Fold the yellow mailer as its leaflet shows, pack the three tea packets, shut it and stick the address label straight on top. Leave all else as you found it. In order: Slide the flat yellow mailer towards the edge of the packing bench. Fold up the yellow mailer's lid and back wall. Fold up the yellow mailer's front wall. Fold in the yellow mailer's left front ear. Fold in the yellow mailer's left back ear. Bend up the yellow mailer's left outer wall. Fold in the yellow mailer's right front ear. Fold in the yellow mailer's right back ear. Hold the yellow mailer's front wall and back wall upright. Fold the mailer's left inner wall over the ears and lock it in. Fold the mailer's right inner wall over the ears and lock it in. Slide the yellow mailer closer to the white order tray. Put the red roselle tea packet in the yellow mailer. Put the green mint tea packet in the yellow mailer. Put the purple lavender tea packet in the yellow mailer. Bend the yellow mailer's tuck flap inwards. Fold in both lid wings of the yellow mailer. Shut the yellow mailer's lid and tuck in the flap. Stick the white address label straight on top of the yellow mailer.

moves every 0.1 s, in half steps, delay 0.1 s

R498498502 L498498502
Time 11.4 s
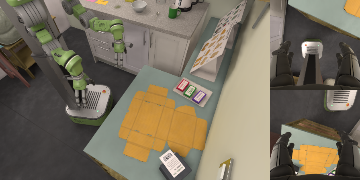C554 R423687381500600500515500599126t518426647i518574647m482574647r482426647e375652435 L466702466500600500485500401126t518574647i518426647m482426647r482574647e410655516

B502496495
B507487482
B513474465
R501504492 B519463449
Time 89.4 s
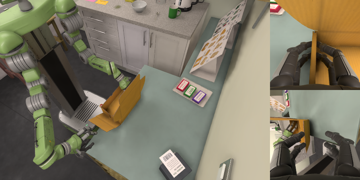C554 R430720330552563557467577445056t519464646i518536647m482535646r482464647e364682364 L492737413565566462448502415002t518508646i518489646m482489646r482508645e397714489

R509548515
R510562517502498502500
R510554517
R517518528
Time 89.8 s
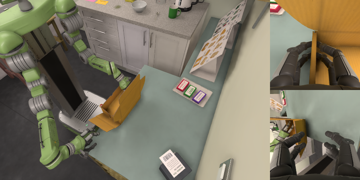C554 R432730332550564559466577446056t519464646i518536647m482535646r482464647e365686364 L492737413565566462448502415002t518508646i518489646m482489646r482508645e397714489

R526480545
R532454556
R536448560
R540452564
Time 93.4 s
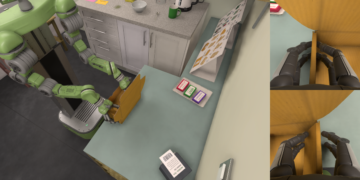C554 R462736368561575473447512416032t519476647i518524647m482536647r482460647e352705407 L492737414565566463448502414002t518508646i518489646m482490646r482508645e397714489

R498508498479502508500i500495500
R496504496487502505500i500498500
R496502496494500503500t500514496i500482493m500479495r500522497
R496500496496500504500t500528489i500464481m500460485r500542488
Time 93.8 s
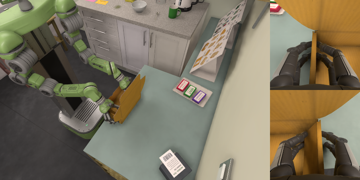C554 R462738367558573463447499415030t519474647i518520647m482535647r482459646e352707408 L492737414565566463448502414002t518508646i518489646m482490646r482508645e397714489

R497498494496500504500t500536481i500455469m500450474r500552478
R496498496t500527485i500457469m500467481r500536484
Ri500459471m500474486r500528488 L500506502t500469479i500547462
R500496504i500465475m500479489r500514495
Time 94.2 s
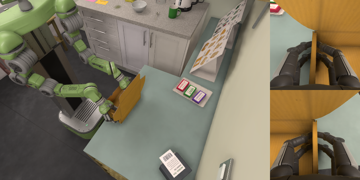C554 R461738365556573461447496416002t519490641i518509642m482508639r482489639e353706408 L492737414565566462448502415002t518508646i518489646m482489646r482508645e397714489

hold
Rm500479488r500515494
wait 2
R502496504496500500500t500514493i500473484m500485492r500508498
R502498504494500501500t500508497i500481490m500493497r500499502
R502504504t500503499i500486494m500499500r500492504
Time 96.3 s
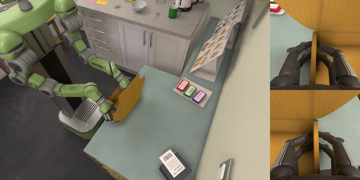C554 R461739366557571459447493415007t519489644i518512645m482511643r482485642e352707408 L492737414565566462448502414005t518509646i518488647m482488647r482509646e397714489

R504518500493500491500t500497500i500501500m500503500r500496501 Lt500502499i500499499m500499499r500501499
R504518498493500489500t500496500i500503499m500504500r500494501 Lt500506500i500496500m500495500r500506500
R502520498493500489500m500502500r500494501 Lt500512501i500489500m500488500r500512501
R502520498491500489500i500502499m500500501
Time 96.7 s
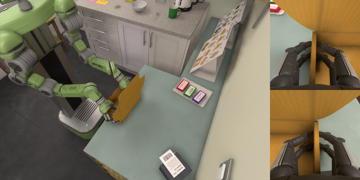C554 R462738366559569458447493415013t519485645i518514645m482514642r482482643e351708408 L492737414565566462448502415011t518512646i518485647m482485646r482511645e397714489

Rt500497501i500504501m500501501r500499501 Li500494500m500495500
Rt500496501i500506501m500504502r500498502
Rt500495502i500506502m500506503r500499503 Lr500502500
Rt500496501m500506503 Lr500501500
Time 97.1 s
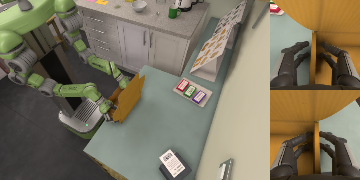C554 R462738366560567457448493415020t519481645i518518645m482516643r482478644e351708409 L492737414565566462448502415030t518522647i518476647m482476646r482522646e397714489

Rr500500502
hold
Rt500503500i500498500m500498500r500500501 Lt500503500i500498500m500498500r500502500
R500516498t500505500i500495500m500496500r500503501 L502502500t500508500i500493500m500492500r500508500
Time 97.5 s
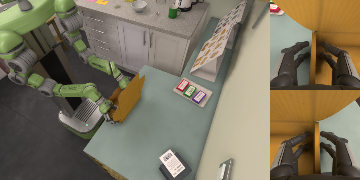C554 R462738366561567457448493415028t519478646i518522646m482521646r482478646e350708409 L492737414565566462448502415030t518523647i518476647m482477646r482523647e397714489

R500506498 L500494500t500513500i500487500m500487500r500513500
R500498498t500505500i500495500m500496500r500504500 L500488500t500516500i500483500m500483500r500517500
R500492498t500504500i500495500m500496500r500505500 L500476500t500518500i500482500m500482500r500518500
R500492500t500504500i500495500m500496500r500505500 L496442504t500518500i500481500m500481500r500519500
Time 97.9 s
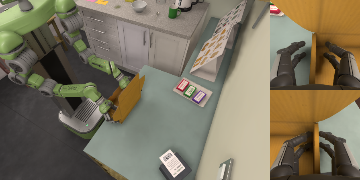C554 R462737365561567457447493415016t519484646i518516647m482517646r482481647e350708409 L492736414565565462448502415059t518538647i518463647m482463647r482537647e397714489

Rt500504500i500495500m500496500r500505500 L491410513500500502500t500518500i500481500m500481500r500519500
R498496502t500504500i500495500m500496500r500505500 L501402532507502515500t500517500i500482500m500482500r500519500
Rt500504500i500495500m500496500r500505500 L519418552513506527500i500488499
Rt500505500i500500499m500496500r500500499 L543450573515512528500t500506499
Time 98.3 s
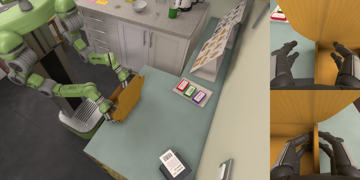C554 R462736365562565456447493415008t519488647i518513647m482512646r482486647e349709409 L492719418561570462447501415104t518560647i518440647m482440647r482560647e399709488

Rt500499500i500500499m500496500r500500499 L559480589514514520500
Rt500501500i500496499m500499500r500503499 L567498591511514513500
Rt500514493i500476490m500481491r500522491 L571504588507512511500
Rt500527484i500461476m500465477r500538477 L578512580
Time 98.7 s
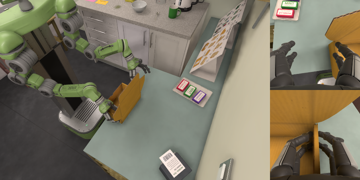C554 R463736365562565455447492415007t519489647i518512647m482510647r482487646e349709409 L504715435547581464439500421111t518564646i518436647m482437647r482564647e411701486

R500498500t500534475i500453462m500456464r500546464 L583520575502502502500
R514500497500498500500t500533477i500454463m500457465r500545465 L583524571
R530500497500494498500r500544466 L580524564
R539498496500494498500 L550516541
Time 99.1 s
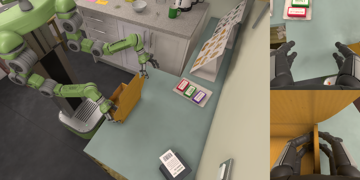C554 R465736365562565456448493415002t519492645i518510646m482509645r482490645e350709409 L521720451544582463437499423111t518564646i518436646m482437647r482564647e423697489

R541498496500494500500 L519506514
R539498496500494500500 L500498500
R535498496500494498500
R521498496
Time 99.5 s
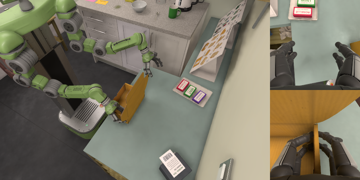C554 R474736364564565459452493413002t519492645i518510646m482509645r482490645e358708407 L526721455544582464437499422111t518564646i518436646m482437647r482564647e427697490

R508498499500498500500
hold
hold
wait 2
R496498500 L496498502
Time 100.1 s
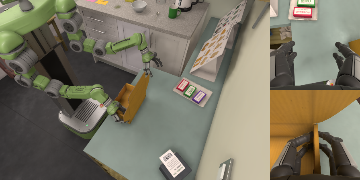C554 R476736364565565460453493412002t519492645i518510646m482509645r482490645e361708406 L526721454544582464437500422111t518564646i518436646m482437647r482564647e427697490

R496498498 L494496501
hold
hold
hold
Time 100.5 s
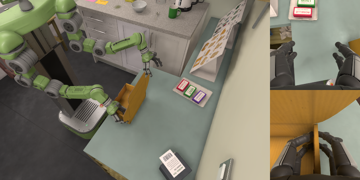C554 R475736364565565460453493412002t519492645i518510646m482509645r482490645e360708406 L525721455544582464437500422111t518564646i518436646m482437647r482564647e427697490

R498498500 B501500500
B506501500
B516502500
B527503500
R504502498500500500500 B537504500
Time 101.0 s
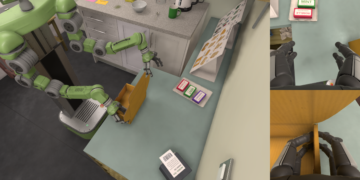C554 R477736363565564460453492412002t519492645i518510646m482509646r482490645e363708405 L527720454545582464437500422111t518564646i518436646m482437647r482564647e429697489

L506506497 B545506500
R502502498t499531479i500454464m500457465 B551507500
B555507500
B555507500
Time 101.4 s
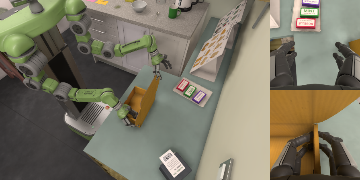C554 R495736356565564460453492412002t519492645i518510646m482509645r482490645e380708399 L545721447544582464437500422111t518564646i518436646m482437647r482564647e446697483

B554507500
B551506500
B546506500
B538505500
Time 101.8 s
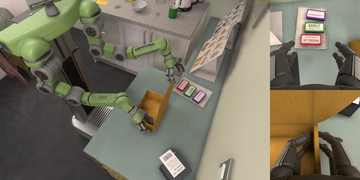C554 R516736348565565460453492412002t518492645i518510646m482509645r482490645e401708390 L567721439544582464437499422111t518564646i518436646m482437647r482564647e467697475

B528504500
B517502500
L492494501500500498500 B507501500
hold
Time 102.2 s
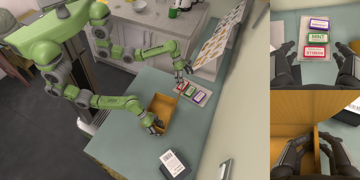C554 R529736343565565460453492412002t518492645i518510646m482509645r482490645e413708386 L579721434544582464437499422111t518564646i518436646m482437647r482564647e479697470

hold
hold
hold
hold
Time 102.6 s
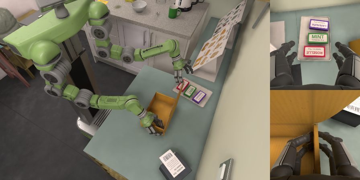C554 R528736343565564460453492412002t518492645i518510646m482509645r482490645e413708386 L578721434545582464437500422111t518564646i518436646m482437647r482564647e479697470

L500498500
hold
hold
hold
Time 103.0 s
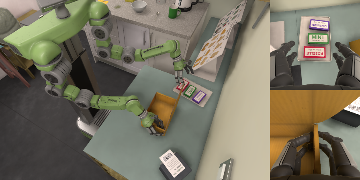C554 R528736343565565460453492412002t518492645i518510646m482509645r482490645e413708386 L579721434545582464437500422111t518564646i518436646m482437647r482564647e479697470

L498504500
L502530496
L507556491
L509568491
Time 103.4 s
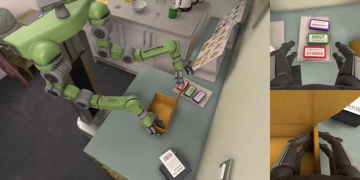C554 R528736343565565460453492412002t518492645i518510646m482509645r482490645e413708386 L579723434545582464437500422111t518564646i518436646m482437647r482564647e479698470

L507560495
L502550498
L498538498
Rt500531479m500456464 L496520500
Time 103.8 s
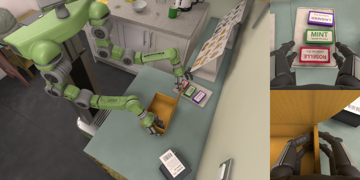C554 R528736343565565460453492412002t518492645i518510646m482509645r482490645e413708386 L581736432544582464437500422111t518564646i518436646m482437647r482564647e479702470

hold
hold
hold
Lt500493500i500506500m500505500r500495500
Lt500488500i500512500m500511500r500490500
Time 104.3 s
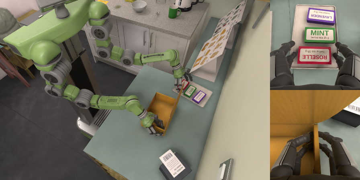C554 R528736343565565460453492412002t519492645i518510646m482509645r482490645e413708386 L581738432545582464437500422111t518564646i518436646m482436647r482564647e478703470

Lm500512500r500488500
Li500505500m500506500r500489500
Lt500500501i500503500m500506500r500494500
Lt500503500m500502500r500499500
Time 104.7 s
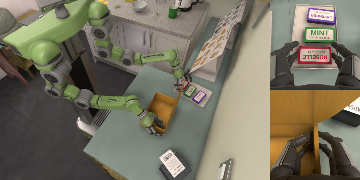C554 R528736343565565460453492412002t519492645i518510646m482509645r482490645e413708386 L580738432545582464437500422089t518552647i518447646m482443646r482557646e478703470

Lt500501500m500502501
Lt500498500r500499501
Lt500498500i500505500m500508501r500492501
Lt500495500i500511500m500513501r500486501
Lt500495500i500511500m500514501r500485501
Lt500495500i500509500m500515501r500485501
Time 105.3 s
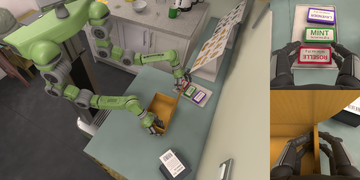C554 R528736343565564460453492412002t519492645i518510646m482509645r482490645e413708386 L580738432545582464437500422079t518551647i518455646m482444646r482556646e478703470

L490478499500498500500
L478432496500496500500t500503500i500489500m500505500r500495500
L459398484500486500500t500504500i500488500m500505500r500495500
L435398469500474500500t500504500m500506500r500494501
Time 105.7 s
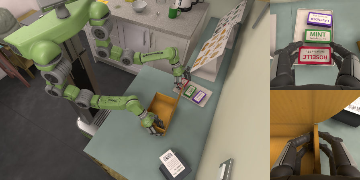C554 R529736343565565460453492412002t519492645i518510646m482509645r482490645e413708386 L578730432546582465439500421077t518549647i518456647m482444646r482556646e477702470

L421416448500470500500m500507501r500492501
L421440426500478502500m500508501
L427466406500488502500m500509501r500490501
L432486395m500510501r500490501e479496466
